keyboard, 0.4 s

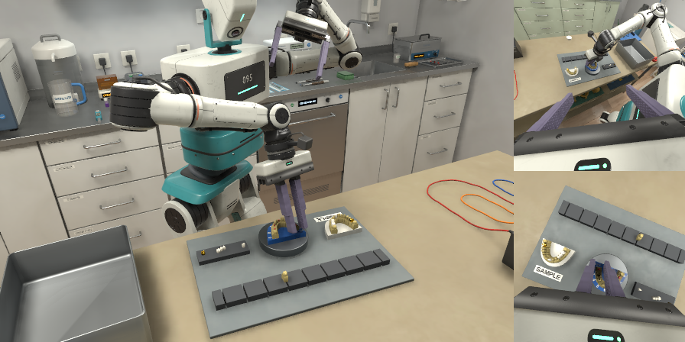R 74 531 732, 19 93 -30, -85 0 -52, 21. L 102 247 1097, -23 68 -70, -95 -31 1, 128. Camera 594, -2 46 89, 100 4 0

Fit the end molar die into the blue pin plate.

R> r24 x1
